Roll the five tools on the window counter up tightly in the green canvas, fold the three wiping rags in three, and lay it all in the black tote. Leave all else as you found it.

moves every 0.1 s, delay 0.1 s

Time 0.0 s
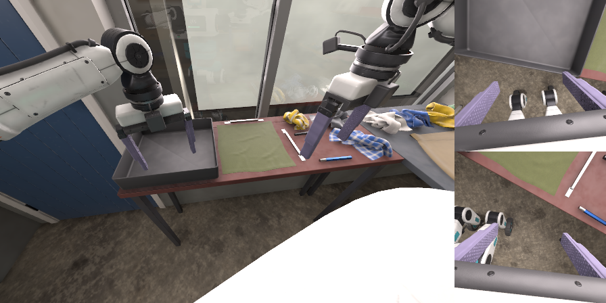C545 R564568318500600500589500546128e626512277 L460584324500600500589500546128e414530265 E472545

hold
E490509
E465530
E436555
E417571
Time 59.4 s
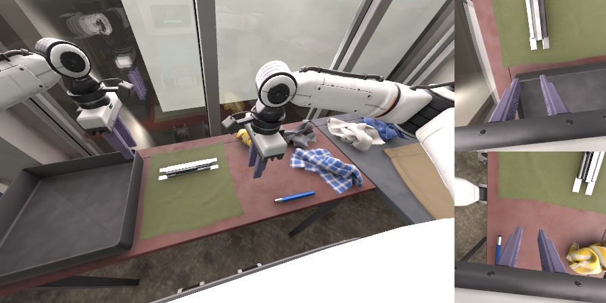C548 R525599314500600501477499597032e597541307 L424593330500600500524500403041e389534265 E486549

R541503485
R540504485
R537505486
R532505488
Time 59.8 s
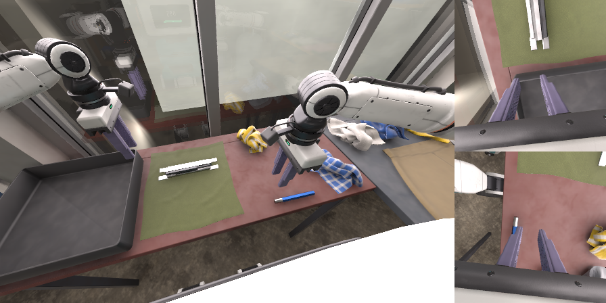C548 R542600307500600501477499597032e614541294 L424593330500600500524500403041e389534265 E486549

R526505491
R520506493
R515509495
R512511497500501500500
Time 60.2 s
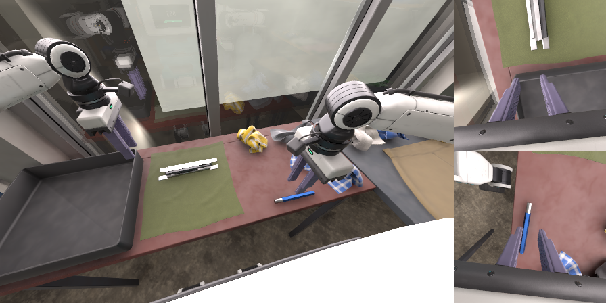C548 R553603303500600500477500597032e624540282 L424593330500600500524500403041e389534265 E486549

R509513498
R507515498
R505516498
R504515499
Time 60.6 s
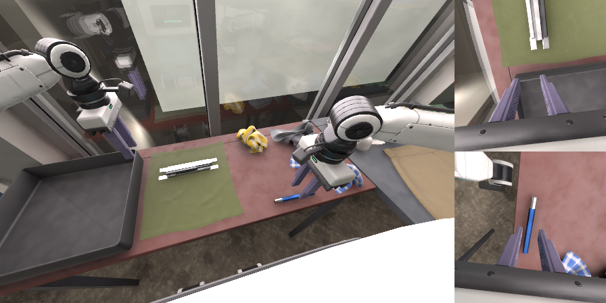C548 R557609302500600500478500597032e627541277 L424593330500600500524500403041e389534265 E486549

R502514500
R500514500
R500513500
R500511500
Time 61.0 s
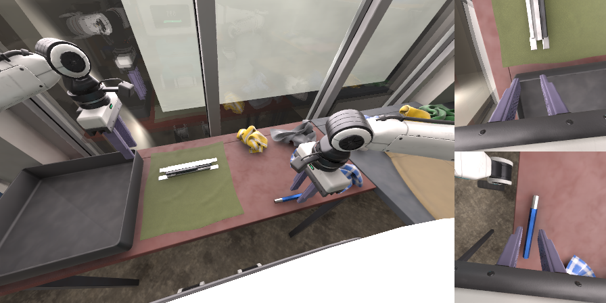C548 R557615302500600500478500597032e628542276 L424593330500600500524500403041e389534265 E486549

R500509500
R500506500
R500503500
hold
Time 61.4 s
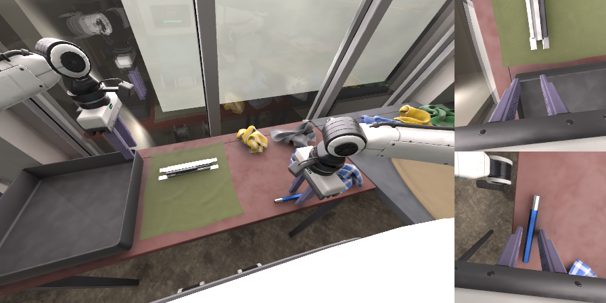C548 R557619302500600500478500597032e628543276 L424593330500600500524500403041e389534265 E486549

hold
R500499500500500500468
hold
R500500500
hold
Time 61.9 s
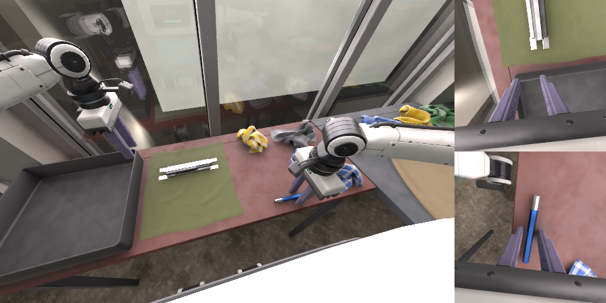C548 R557619302500600500478500597019e628543276 L424593330500600500524500403041e389534265 E486549

hold
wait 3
R499492500
R498483501
R497481502
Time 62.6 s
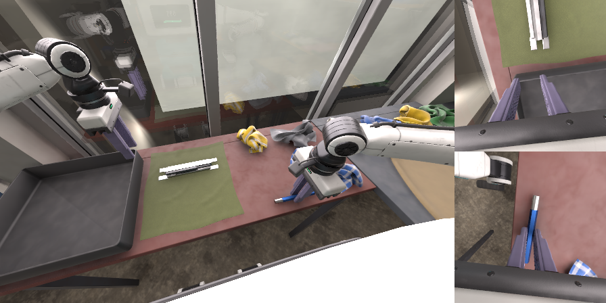C548 R557618302500600500478500597013e628543276 L424593330500600500524500403041e389534265 E486549

R496483501
R492485503
R486487505
R477488508500499500500e481500526
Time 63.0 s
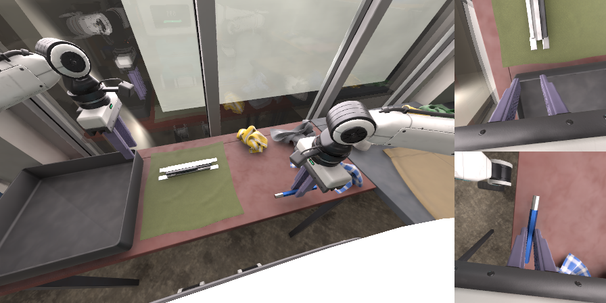C548 R555610303500600500478500597013e626542278 L424593330500600500524500403041e389534265 E486549

R470488509e475499532
R464489512
R460490513
R457491514
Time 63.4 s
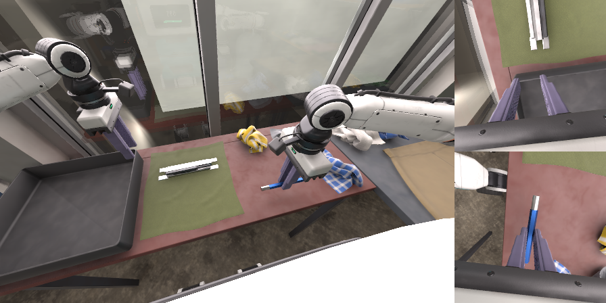C548 R543604307500600500477500597013e616542292 L424593330500600500524500403041e389534265 E486549

R456492514
R457495513
R459497513500499501500
R460498513
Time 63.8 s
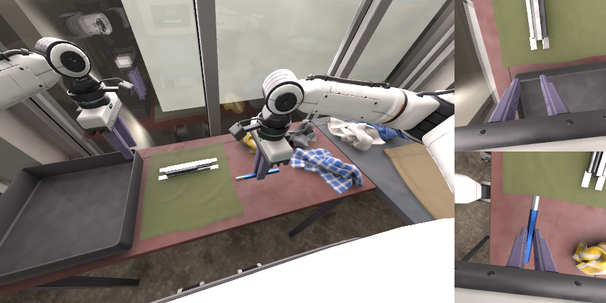C548 R524601313501600500477500597013e598543306 L424593330500600500524500403041e389534265 E486549

R460499514
R459501515
R457501515
R456501515e457495508
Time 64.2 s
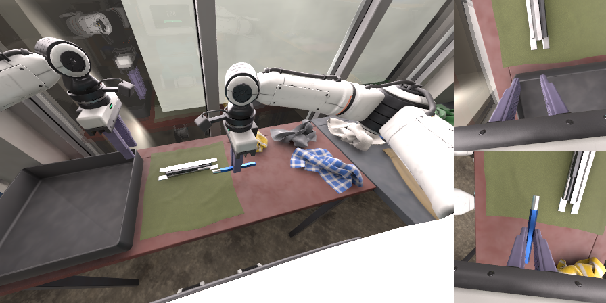C548 R506601319500600499476501597013e580543313 L424593330500600500524500403041e389534265 E486549

R457501515
R458501515
R460501515
R463501514
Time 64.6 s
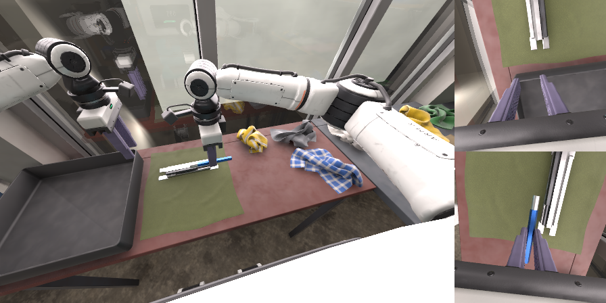C548 R487601326500600499476501597013e561542315 L424593330500600500524500403041e389534265 E486549

R467502513
R473503511
R479503509
R484507507
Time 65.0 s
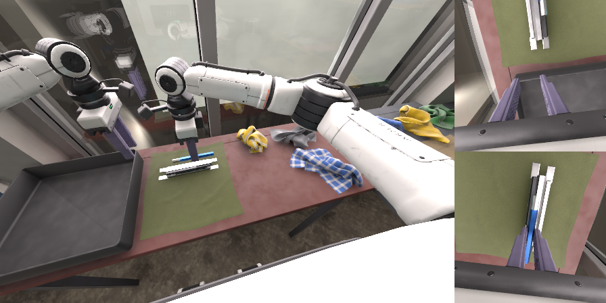C548 R473602331500600499476501597013e545542314 L424593330500600500524500403041e389534265 E486549

R487512506501500500500
R491516504
R494517503
R497514502
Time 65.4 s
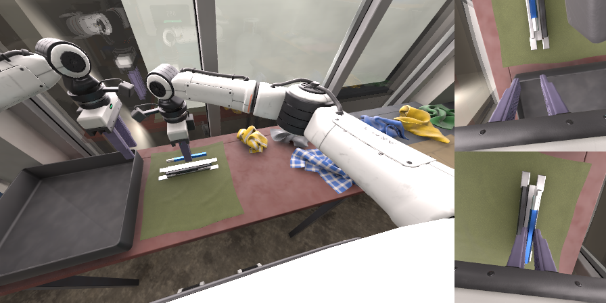C548 R467607334500600500476500597013e538543312 L424593330500600500524500403041e389534265 E486549

R499510500
R500508499
R500507500
R500506500
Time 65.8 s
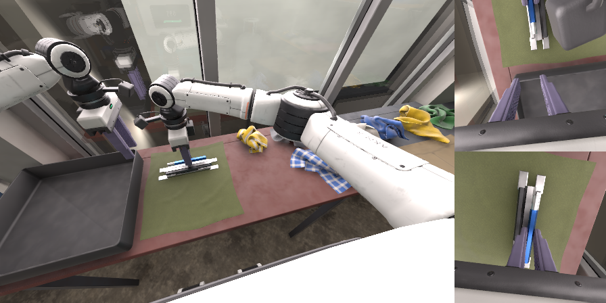C548 R466612334500600500476500597013e537546311 L424593330500600500524500403041e389534265 E486549

R500504500
R500502500
hold
hold
